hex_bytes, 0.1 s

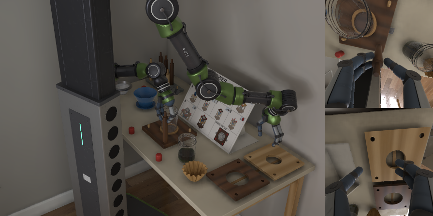R 475 1071 1504, 0 100 -3, 57 -2 -82, 74, tips 0 -46 146, 12 45 147, -12 45 147. L 13 1017 1586, -1 100 3, 66 3 -75, 21, tips 0 19 145, 12 -19 147, -12 -19 146. Base. Camera 1170, 0 52 86, 100 0 0

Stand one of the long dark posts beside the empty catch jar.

8008008008008008006A580080080080080080080080080080C7F5761800800800C02800800800800800800800800800800800800
